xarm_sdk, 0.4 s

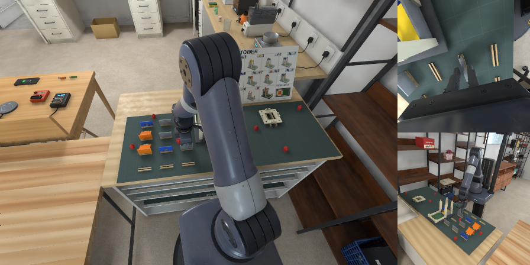R 462 90 56, -1 0 -100, -99 10 1, 18. Base. Camera 13 137 747, 58 -14 -80, -23 -97 0
arm.set_servo_cartesian([461.6, 90.0, 55.6, 179.7, -0.2, -96.0])
arm.set_gripper_position(142)
base.move(0.0, 0.0, 0.0)

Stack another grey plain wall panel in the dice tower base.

arm.set_servo_cartesian([461.0, 89.9, 55.7, 180.0, -0.3, -96.0])
arm.set_gripper_position(3)
base.move(0.0, 0.2, 0.0)
